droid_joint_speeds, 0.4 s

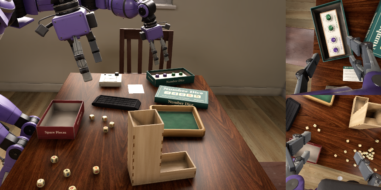R joints 62 126 -33 94 122 -70 -2, 545 -517 272, 26 3 -96, 6 -100 -1, 120. L joints 125 40 -84 53 85 -78 -124, 828 58 136, 28 7 -96, 24 -97 0, 80. Torso joints 308. Camera 626 -1226 532, 9 90 -43, 100 -9 4

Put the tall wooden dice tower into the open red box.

[0.01, -0.21, -0.14, -0.36, 0.01, 0.28, -0.38, 0.06, 0.02, 0.06, 0.01, 0.11, 0.00, -0.03, 0.05, 0.37, 0.000]
